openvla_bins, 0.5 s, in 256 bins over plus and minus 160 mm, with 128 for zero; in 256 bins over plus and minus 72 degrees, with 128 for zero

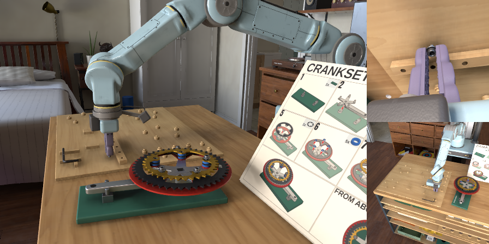R -188 71 786, -2 96 29, -40 -27 88, 9. Base. Camera 1156, 1 -96 -29

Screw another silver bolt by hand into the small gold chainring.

131 115 122 128 122 127 25 128 128 128
